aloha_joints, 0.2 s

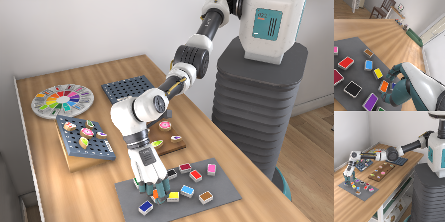R joints 70 -1 34 30 -78 -57, 705 -131 37, 0 0 -100, 55 83 0, 41, tips 15 19 124, 24 74 125, 6 75 125, -10 40 66, -21 39 59. Torso joints 274. Base. Camera 1201 128 703, -74 -34 -58, -42 91 1
[1.227, -0.018, 0.594, 0.522, -1.356, -0.989, 0.42, 0.015, 0.019, 0.124, 0.024, 0.074, 0.125, 0.006, 0.075, 0.125, -0.010, 0.040, 0.066, -0.021, 0.039, 0.059, 0.274, 0.000, 0.000, 0.000]

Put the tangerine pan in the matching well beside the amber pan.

[1.213, -0.017, 0.620, 0.525, -1.372, -0.990, 0.43, 0.015, 0.019, 0.124, 0.024, 0.074, 0.125, 0.006, 0.074, 0.125, -0.010, 0.040, 0.066, -0.021, 0.039, 0.059, 0.274, 0.000, 0.000, 0.000]
